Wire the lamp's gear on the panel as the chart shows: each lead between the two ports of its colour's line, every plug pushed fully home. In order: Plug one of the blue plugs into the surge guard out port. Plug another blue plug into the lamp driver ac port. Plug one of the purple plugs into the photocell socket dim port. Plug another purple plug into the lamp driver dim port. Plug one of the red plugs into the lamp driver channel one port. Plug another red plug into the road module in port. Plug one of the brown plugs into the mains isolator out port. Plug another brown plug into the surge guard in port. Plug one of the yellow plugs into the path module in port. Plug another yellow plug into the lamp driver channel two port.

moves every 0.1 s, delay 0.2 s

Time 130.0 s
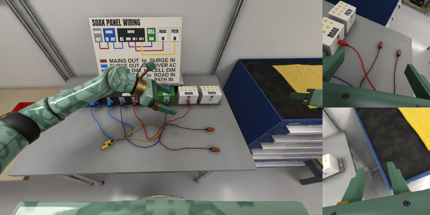C551 R620582330512564576599500484040e639538220 L520600328583556501509489401110e414576294 E500552

L548524449506511502500e539498511
L536518456505509501500e532497508
L525514466504507501500e524497505
L514509477503505501500e515497503
L506503489
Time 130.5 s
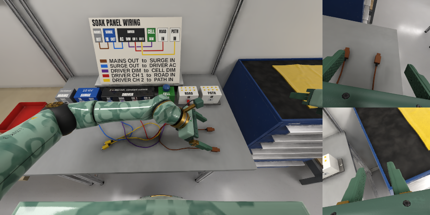C551 R620582330512564576599500484040e639538220 L548613304579560493492498400110e434575299 E500552

L502500496500501500500
hold
hold
L501512502500500500460
L504524505500499500460
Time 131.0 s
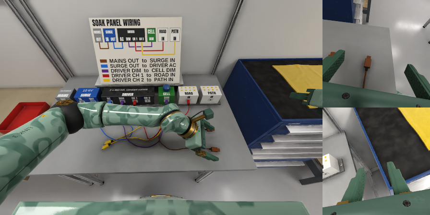C551 R620582330512564576599500484040e639538220 L551615299579561491488500401110e436575300 E500552

L505529506500499499460
L505527506500499499476
L503517503
hold
hold
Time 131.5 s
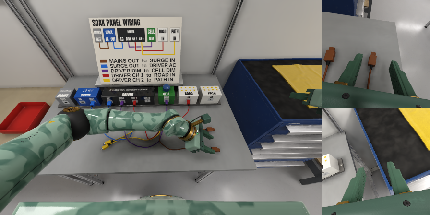C551 R620582330512564576599500484040e639538220 L553627302579561491490500401046e439581296 E500552

hold
hold
hold
L505505500500500500492
L510512499500500500486
L513517498
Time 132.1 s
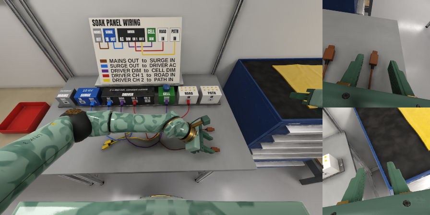C551 R620582330512564576599500484040e639538220 L553628302579561492490500401038e440581296 E500552

L512518499
L508515499
L504510500501499500500
L501506500
L500502499500500500469
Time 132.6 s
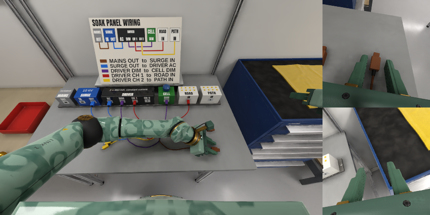C551 R620582330512564576599500484040e639538220 L559637302579561492490500400032e446585293 E500552

hold
hold
hold
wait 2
L499493500
L498484501
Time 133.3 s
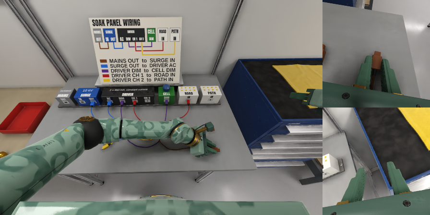C551 R620582330512564576599500484040e639538220 L559637302579561492490500400017e447585293 E500552

L492471502
L485460502
L476453503
L469451505
L464450506
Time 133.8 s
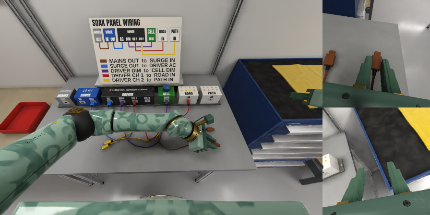C551 R620582330512564576599500484040e639538220 L552621303579561493491501400017e438578298 E500552

L461451506
L456456506
L452464506
L445476505
L440485504
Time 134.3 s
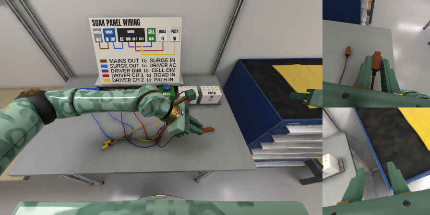C551 R620582330512564576599500484040e639538220 L531597306579561493490501400017e416564300 E500552

L437490504
L436492504499500500500
L437493505499497499500
L438493505499493498500e452486456
L438494506500486496500
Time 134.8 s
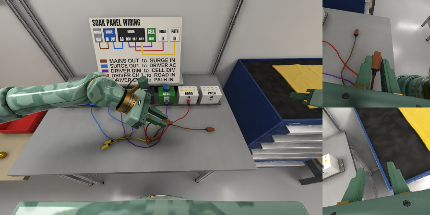C551 R620582330512564576599500484040e639538220 L498591308580560494492501400017e387557285 E500552

L438496507500481495500
L437500506500477494500
L437504505501476494500
L436507505501475495500
L436508505501475496500
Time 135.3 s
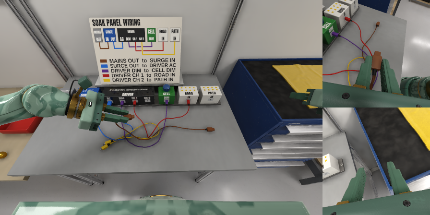C551 R620582330512564576599500484040e639538220 L465590311582553523527501404017e366549253 E500552

L434509504502475497500
L434509504502476498500
L433510504501475500500
L436510506500476500500
L438515512499475501500
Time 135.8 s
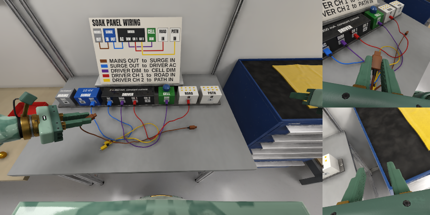C551 R620582330512564576599500484040e639538220 L431595314566548558566501425017e362534227 E500552

L443521519498476501500
L446528526497475502500
L448530531496475502500
L448531532495475503500
L450531532495476503500
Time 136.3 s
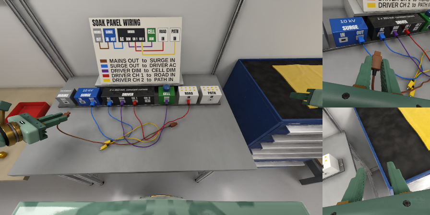C551 R620582330512564576599500484040e639538220 L400606324534552579592500461017e363539223 E500552

L452531533495476502500
L457529534495478502500
L467526532495484501500
L477522530497490501500
L487514524499495500500
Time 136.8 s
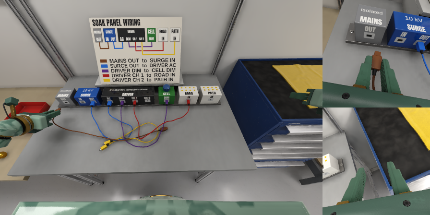C551 R620582330512564576599500484040e639538220 L376622341501560580600500498017e363542242 E500552

L494509516
L498503508
L501501503
hold
hold
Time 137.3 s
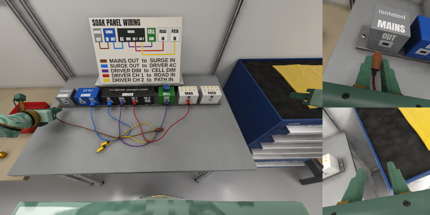C551 R620582330512564576599500484040e639538220 L371626348498561580600500503017e365545251 E500552

hold
hold
hold
hold
hold
L503500503499500500500
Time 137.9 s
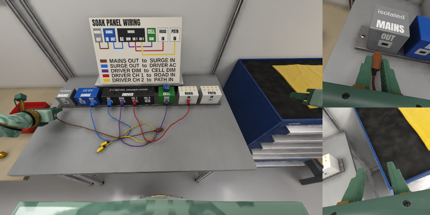C551 R620582330512564576599500484040e639538220 L372627348498560580600500503017e365545251 E500552

L506500506
L508500509498499500500
L507501508498499500500
L504500505
hold
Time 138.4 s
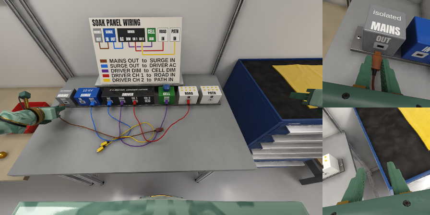C551 R620582330512564576599500484040e639538220 L374627351497562578600500504017e366544255 E500552

hold
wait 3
L500500501
L500500503
L500500505
L500500505500499500500
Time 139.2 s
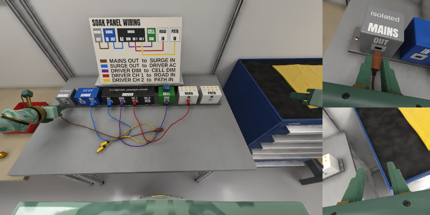C551 R620582330512564576599500484040e639538220 L375627352497563578600500504017e367544257 E500552

L500500505
L500499505
L500499505
L499500506
L499500507
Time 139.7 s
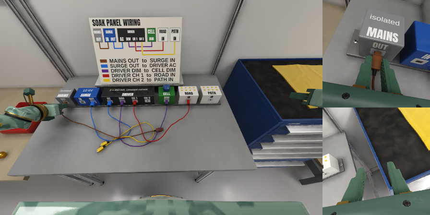C551 R620582330512564576599500484040e639538220 L375627355497563578600500504017e368544259 E500552

L500500508
L500500509
L499500511
L499500512
L499500512
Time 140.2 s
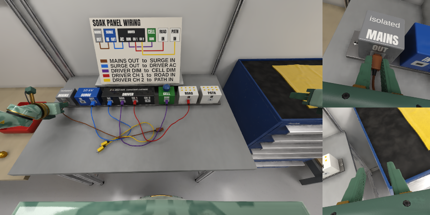C551 R620582330512564576599500484040e639538221 L375627357497563577600500504017e369544262 E500552

L499499513
L499499515
L500500502501500500500
hold
L500500502
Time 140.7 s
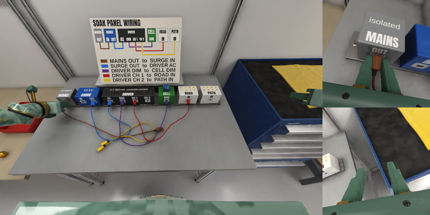C551 R620582330512564576599500484040e639538221 L375627357497564577600499504017e369544262 E500552

hold
hold
hold
L501499501501500501500
L501499500
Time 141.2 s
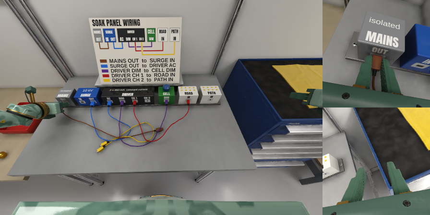C551 R620582330512564576599500484040e639538220 L375627357497563577600499504017e369544261 E500552

L501499499
hold
hold
L501499499500500500513
hold
hold
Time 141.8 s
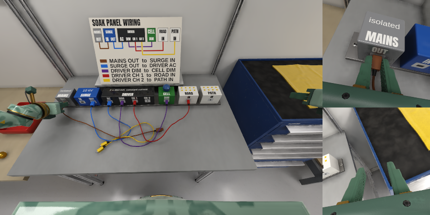C551 R620582330512564576599500484040e639538220 L375627356496563578600500504019e369544261 E500552

hold
L499497498
L500491494
L500483488501502499508e492494480
L501476480501505499500e488494466
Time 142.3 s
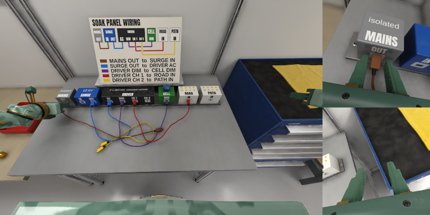C551 R620582330512564576599500484040e639538220 L375626356496563578600500505030e368543259 E500552

L504475477503511499510e489497462
L508480479505520499500
L513486484506527498500
L519492487506530498500
L524495488506532498500
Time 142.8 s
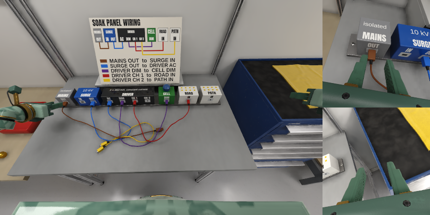C551 R620582330512564576599500484040e639538220 L377616346513559580599500484040e363541243 E500552

L527495488505533497500
L528496487503533497500
L528498486501534498500
L527498485500534500500
L526498485499534502500
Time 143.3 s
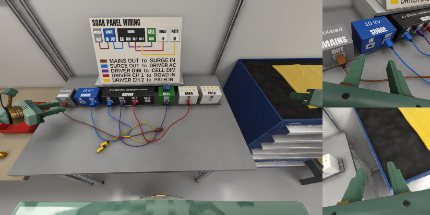C551 R620582330512564576599500484040e639538220 L390613340558551563574500432040e364543248 E500552

L525499484498534503500
L523501484497533505500
L522503484498533506500
L521505484498532508500
L525509483499528508500
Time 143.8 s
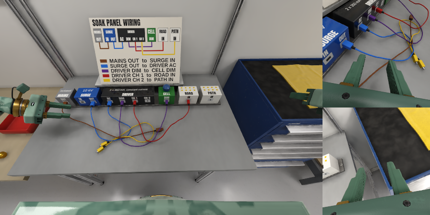C551 R620582330512564576599500484040e639538220 L403613332581556520523501403040e369543262 E500552

L533511482499521506500
L540515480499512503500
L546522478500506502500
L542525481500502501500
L531523486
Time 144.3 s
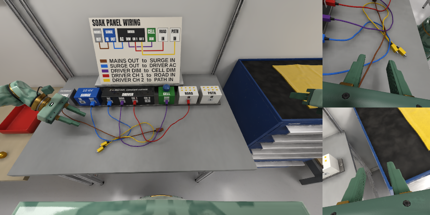C551 R620582330512564576599500484040e639538220 L420619322576564489485500401040e372544269 E500552

L518517492
L508509496
L502502499
hold
hold
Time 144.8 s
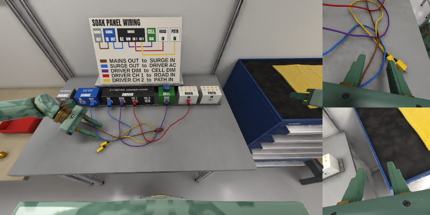C551 R620582330512564576599500484040e639538220 L432628318576564488485500401040e374548270 E500552

hold
hold
L499500499
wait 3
L510505499500504500488
L521510498500508500477e512504517
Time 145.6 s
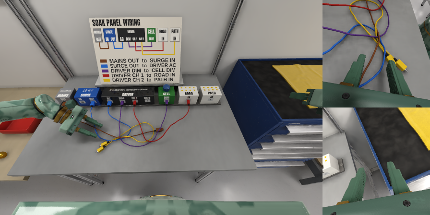C551 R620582330512564576599500484040e639538220 L432628317576564488485500401040e373548270 E500552

L525514497500509500500e516507522
L523516498500508500500
L514517498500505500500
L504514499
L500508499
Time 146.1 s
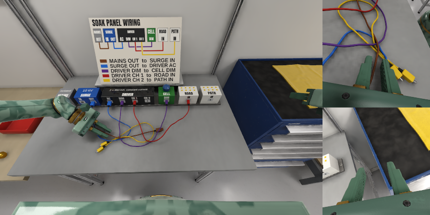C551 R620583330512564576599500484040e639538220 L442635316574564478472500404017e380552279 E500552

L500503500500500500483
L500500500
hold
hold
L499498499500499500500
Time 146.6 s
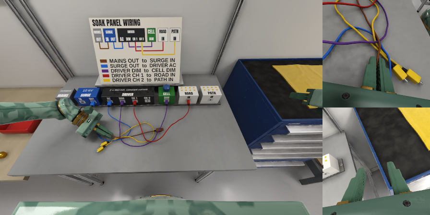C551 R620582330512564576599500484040e639538220 L442638316574564478472500404003e381553280 E500552

L493492499500497500500
L484484498500493500500
L474476497500490500500
L466471496500487500500
L461469496500487500500
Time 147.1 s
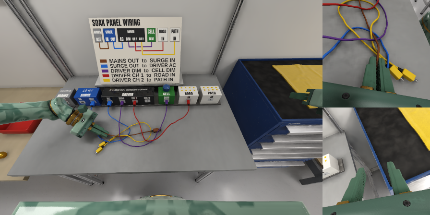C551 R620582330512564576599500484040e639538220 L436632316575564485480500402003e375549273 E500552

L460472496500488499500
L458475496500487499500
L456477497499486500500
L454481496499484500500
L453485496500483500500
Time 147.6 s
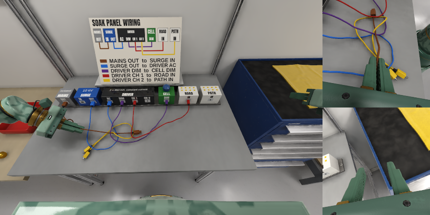C551 R620582330512564576599500484040e639538220 L414617314576564504506500400003e365542251 E500552

L451487496500482500500
L451489497500482500500
L451496496500482500500
L452506495500483500500
L454516495500484500500
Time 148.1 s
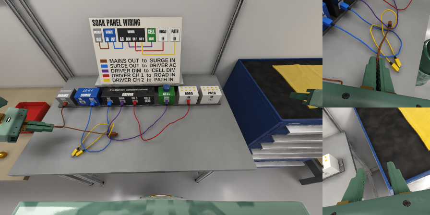C551 R620582330512564576599500484040e639538220 L388611311571564528537500407003e362541234 E500552

L456523495500485501500
L457526494500486501500
L458527494500487501500
L467526495500490501500
L477526496500494501500
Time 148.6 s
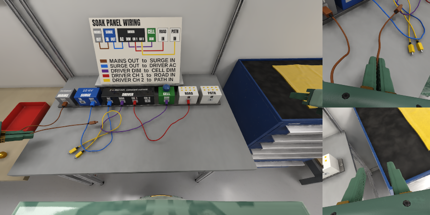C551 R620582330512564576599500484040e639538220 L365623308562564546560499420003e363542236 E500552

L483525497500496501500
L486524498e505520518
L490520498500498500500e505519514
L493515497
L496507499
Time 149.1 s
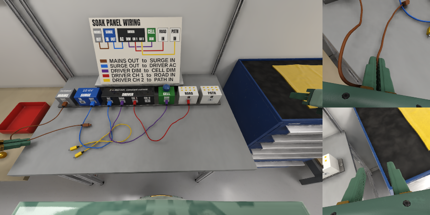C551 R620582330512564576599500484040e639538220 L356635307558564550566500425003e365551246 E500552

hold
hold
hold
L498498496
L495496492500501500500
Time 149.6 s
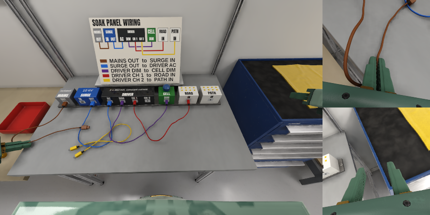C551 R620582330512564576599500484040e639538220 L355637307558564551566500425003e366553248 E500552

L492494486500502500500
L490494482500503500500
L490498479500503500500
L491502479
L492504482500501500500
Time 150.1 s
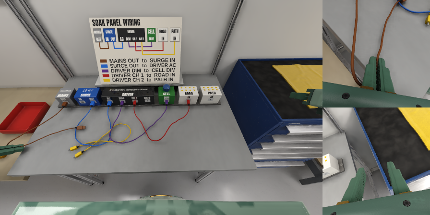C551 R620582330512564576599500484040e639538220 L351635299559564549563500423003e365552245 E500552

L494503487500501500517
L496502492
hold
hold
L500499500
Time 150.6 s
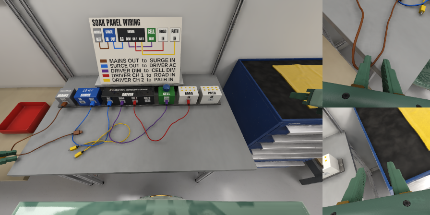C551 R620582330512564576599500484040e639538220 L348637294560564548562500422020e366554245 E500552

L501495501
L503491502500501500503
L512489507500503500500
L522489514500505500503
L531491520500508500500
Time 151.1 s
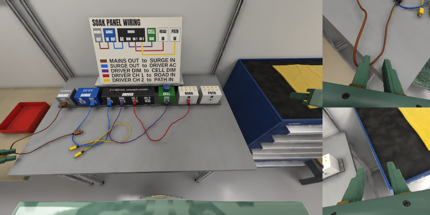C551 R620582330512564576599500484040e639538220 L351634295561564547561500421023e364551243 E500552

L536493523500509500504
L538494525500510500500
L539494525500510499504
L538495524500510499500
L539495525500510500503
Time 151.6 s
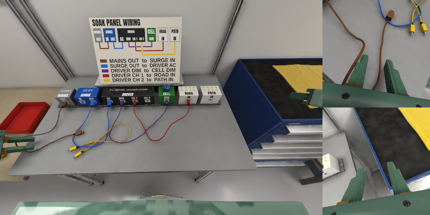C551 R620582330512564576599500484040e639538220 L369630307568564536547500412035e364547244 E500552

L537495525500509500500
L536495523500509500500
L528496518500507500500
L520496513500505500500
L510498506
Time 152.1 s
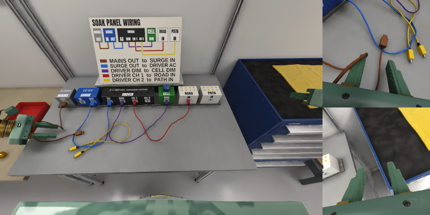C551 R620582330512564576599500484040e639538220 L387628319573564525532500405038e366548252 E500552

L503499501500501500503
hold
hold
L500500500
hold
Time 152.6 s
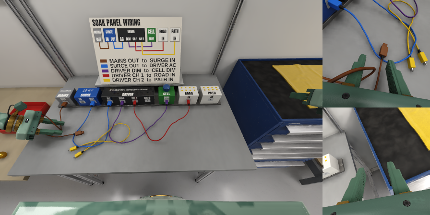C551 R620582330512564576599500484040e639538220 L390627321573564523530500405038e366548253 E500552

hold
hold
hold
L495495499
L489490498
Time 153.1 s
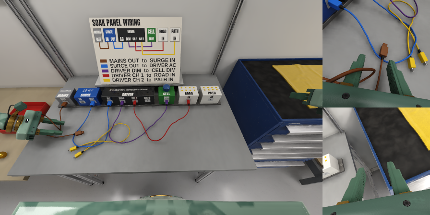C551 R620582330512564576599500484040e639538220 L390627321573564523530500405041e366548253 E500552

L482484497500499500500
L478480495499499502500
L476476495498496506500
L476475495497494510500
L481479495496494510500
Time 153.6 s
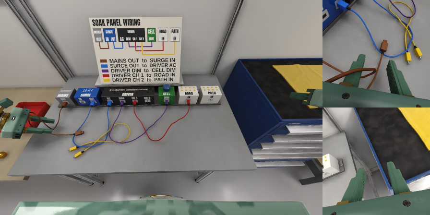C551 R620582330512564576599500484040e639538220 L381619319570568524533500406041e365544248 E500552

L486484496497495508500
L492490499498497505500
hold
hold
hold
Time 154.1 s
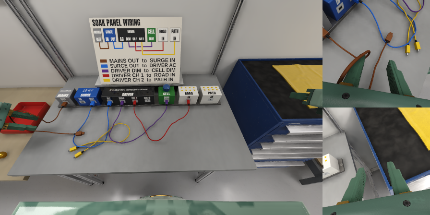C551 R620582330512564576599500484040e639538220 L374612318559576526540500408041e363541241 E500552

hold
hold
L501500499
hold
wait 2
L500500493495501501490
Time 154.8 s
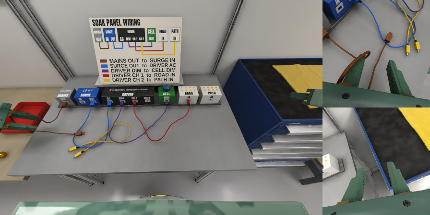C551 R620582330512564576599500484040e639538220 L374612317559576526540500408041e363541241 E500552

L500500486489503501475
L501500478484505502500
L502500473482506502500
L505500472486505501500
L508499475492503501500
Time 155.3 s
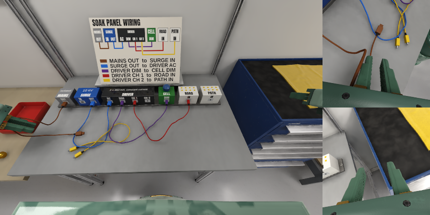C551 R620582330512564576599500484040e639538220 L375612309558581506535482408016e363541242 E500552

L508499479
L505499486499500500497
L503500492500500499500
hold
hold
